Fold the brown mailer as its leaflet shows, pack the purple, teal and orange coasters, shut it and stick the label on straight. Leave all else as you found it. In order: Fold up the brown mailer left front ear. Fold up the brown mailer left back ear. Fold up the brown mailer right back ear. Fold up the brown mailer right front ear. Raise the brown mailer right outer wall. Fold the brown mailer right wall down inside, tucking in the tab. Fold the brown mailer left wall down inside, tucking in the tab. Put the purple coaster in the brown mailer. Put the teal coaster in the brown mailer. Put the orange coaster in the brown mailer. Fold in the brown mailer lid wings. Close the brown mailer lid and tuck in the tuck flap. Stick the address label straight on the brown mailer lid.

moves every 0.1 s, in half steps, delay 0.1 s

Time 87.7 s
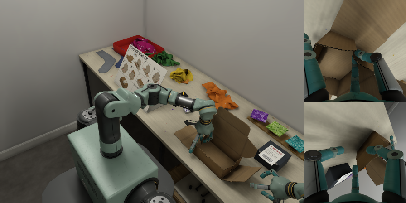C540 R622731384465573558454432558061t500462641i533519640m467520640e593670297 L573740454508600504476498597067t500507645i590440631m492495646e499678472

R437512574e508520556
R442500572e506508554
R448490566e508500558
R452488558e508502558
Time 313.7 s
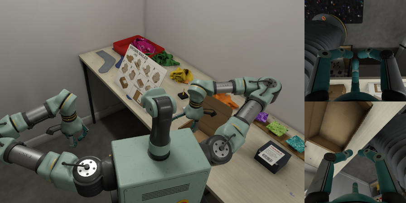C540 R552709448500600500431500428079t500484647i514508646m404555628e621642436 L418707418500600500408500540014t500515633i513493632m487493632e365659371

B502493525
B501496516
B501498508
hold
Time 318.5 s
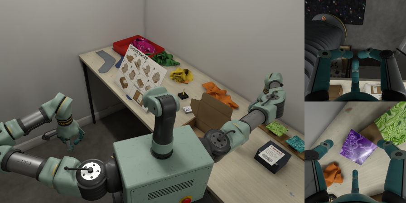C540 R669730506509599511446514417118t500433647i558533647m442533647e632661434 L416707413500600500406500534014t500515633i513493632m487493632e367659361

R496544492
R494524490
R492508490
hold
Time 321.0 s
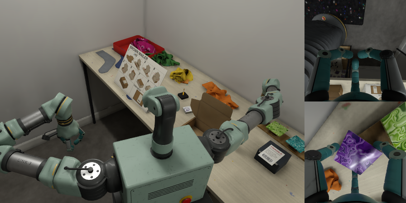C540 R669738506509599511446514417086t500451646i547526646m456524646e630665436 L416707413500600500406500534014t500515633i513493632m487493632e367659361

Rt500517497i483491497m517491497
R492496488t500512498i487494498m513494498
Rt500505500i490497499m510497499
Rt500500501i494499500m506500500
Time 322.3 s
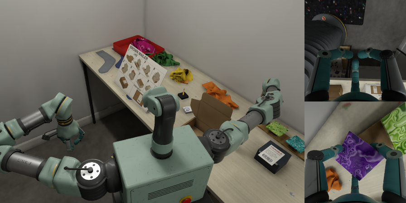C540 R669738506509599512446515417076t500457646i543523647m460521646e630665436 L416707413500600500406500534014t500515633i513493632m487493632e367659361

Rt500499500
Ri499501500m501501500
hold
R492484488
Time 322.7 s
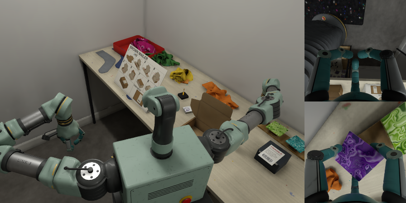C540 R669738506509599511446515417076t500456646i543523647m460522646e630665436 L416707413500600500406500534014t500515633i513493632m487493632e367659361

R490464488
R486442486
R481426481t500499500i496499500
R471414477500502502500m501501501
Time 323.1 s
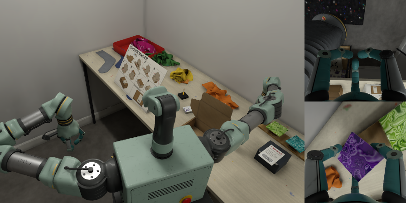C540 R668734506509599511446514417077t500455646i543524647m460522646e632663434 L416707413500600500406500534014t500515633i513493632m487493632e367659361

R469426479i495499500
R476454485
Ri499500500
R494496492i501500500
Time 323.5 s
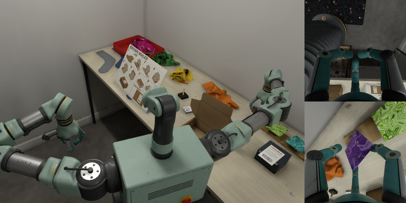C540 R665722504509599512446514417075t500455646i539523647m460523647e635660428 L416707413500600500406500534014t500515633i513493632m487493632e367659361

hold
hold
hold
hold
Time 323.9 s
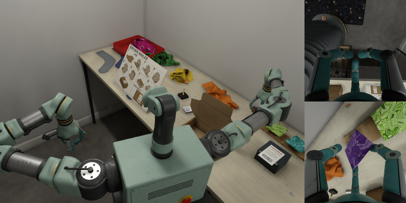C540 R664722504508599511446514417076t500454646i539523647m461523647e635660429 L416707413500600500406500534014t500515633i513493632m487493632e367659361

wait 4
R494504492
R496512494
R496520494
R496520494
R496520494
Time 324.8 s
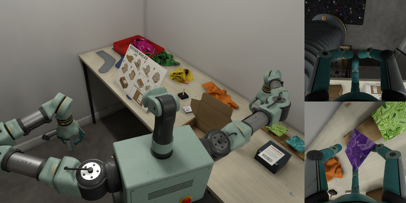C540 R665724504508599511446514417076t500454646i540523647m460523647e635660429 L416707413500600500406500534014t500515633i513493632m487493632e367659361

R496520492
R496520492
R496518492
R496512492
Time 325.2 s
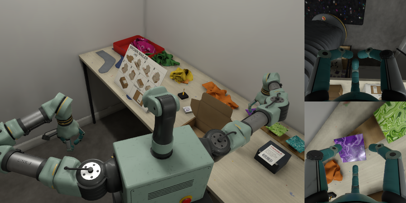C540 R665728504508599511446514417076t500454646i540523647m461523647e635661430 L416707413500600500406500534014t500515633i513493632m487493632e367659361

hold
hold
hold
R496474490500502500500t500495501i504502500m496502500
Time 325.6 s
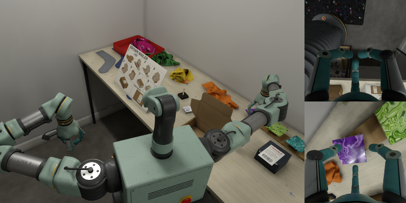C540 R665730505508599511446514417076t500454646i540523647m461523647e634662430 L416707413500600500406500534014t500515633i513493632m487493632e367659361

R498454488500506500500t500487501i511506500m489506500
R503448484500518502500t500480500i518510500m482510499
R507458476498532504500
R511474472498542506500t500490499
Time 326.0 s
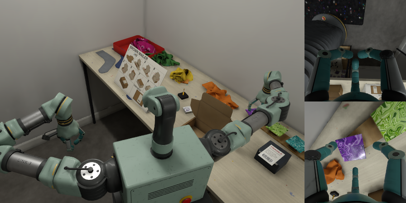C540 R665725504508599511443514419097t500443647i549528647m452528647e635661429 L416707413500600500406500534014t500515633i513493632m487493632e367659361

R513484472498544506500m496502500
R513490472498544506500
R513490470498544506500
R511490470498544506500
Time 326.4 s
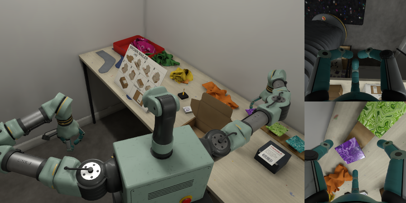C540 R669722500507599507421510439118t500433646i558533647m442534647e635660429 L416707413500600500406500534014t500515633i513493632m487493632e367659361

R511490470498544506500
R511492470498542506500
R511492470498542506500
R511492470498544506500
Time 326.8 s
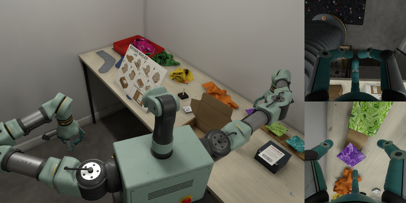C540 R672721497505600505408506462118t500433646i558533647m442534647e634660430 L416707413500600500406500534014t500515633i513493632m487493632e367659361

R509490470498542506500
R503492476498528504500
hold
R490496488500504500500
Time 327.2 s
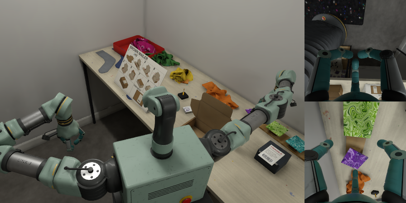C540 R675720494502600502401502483118t500433646i558533647m442534647e633660432 L416707413500600500406500534014t500515633i513493632m487493632e367659361

hold
hold
hold
hold
hold
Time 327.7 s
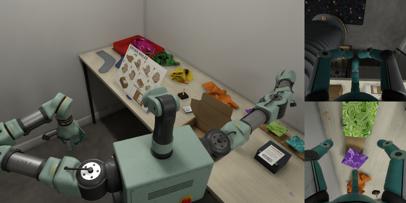C540 R675720494502600503401502484118t500433646i558533647m442534647e633660432 L416707413500600500406500534014t500515633i513493632m487493632e367659361

hold
R492496486
hold
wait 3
B504501500
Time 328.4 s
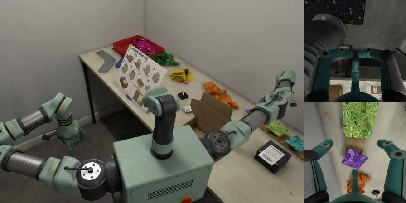C540 R675721494502600503401502484118t500433646i558533647m442534647e633660432 L416707413500600500406500534014t500515633i513493632m487493632e367659361

B514504500
B527508500
B537510500
B539511500
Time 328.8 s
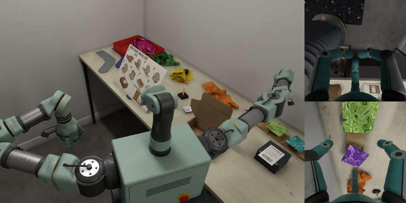C540 R672721499502600503401502484118t500433646i558533647m442534647e630660436 L413706418500600501406499534014t500515633i513493632m487493632e364659365

R486496492 B533509501
B520506500
hold
hold
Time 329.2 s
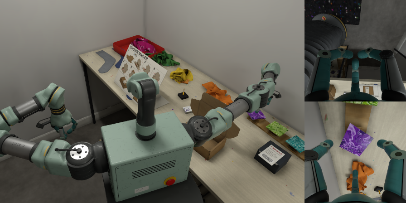C540 R663721511503600502401503484118t500433646i558533647m442534647e622660447 L404708430501600499406501534014t500515633i513493632m487493632e356659376

R497494480
hold
hold
hold
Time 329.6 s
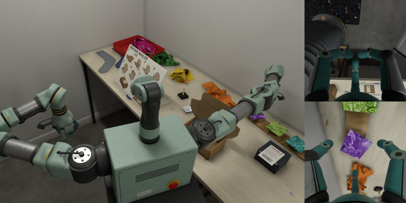C540 R665721508502600503401502484118t500433646i558533647m442534647e623660446 L406706428500600500406500534014t500515633i513493632m487493632e356659376

hold
hold
hold
hold
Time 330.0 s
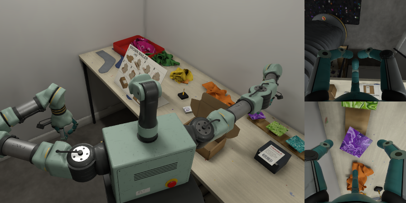C540 R664721509502600503401502484118t500433646i558533647m442534647e623660447 L405707428500600500406500534014t500515633i513493632m487493632e356659376

hold
R490500490
R492524488502500498500
R496550488502498498500
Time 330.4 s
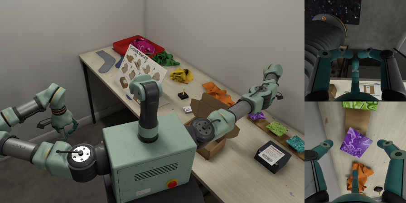C540 R664721509502600503401503484118t500433646i558533647m442534647e623660447 L405707428500600500406500534014t500515633i513493632m487493632e356659376

R498566486
R496564490
R492550490
R490536492
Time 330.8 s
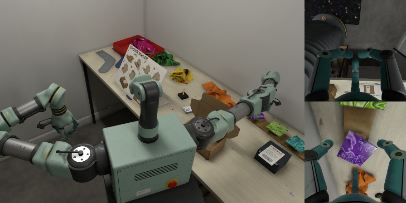C540 R665733509503600503401503483118t500433646i558533647m442534647e623664447 L406707428500600500406500534014t500515633i513493632m487493632e356659376

R492518490 L498500496
R490506490
hold
R490496488500500498500
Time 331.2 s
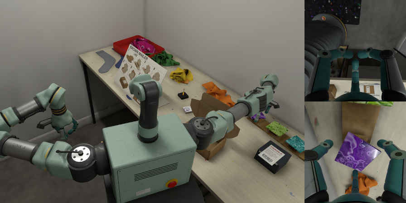C540 R665737509503600503401503483118t500433646i558533647m442534647e621667449 L406707428500600500406500534014t500515633i513493632m487493632e356659376

hold
hold
Rt500508500i497498500m503498500
R488492488t500515500i490494500m510494500
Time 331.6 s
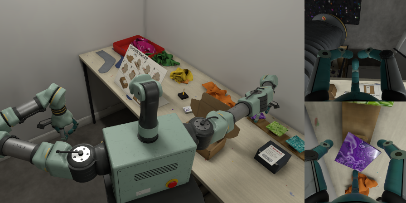C540 R665737509503600503401504483118t500433646i558533647m442534647e622667448 L406707428500600500406500534014t500515633i513493632m487493632e356659376

Ri490494500
Rt500507500i490494500m510494500
Rt500502500i501501500m498502500
Rt500501500i501502500
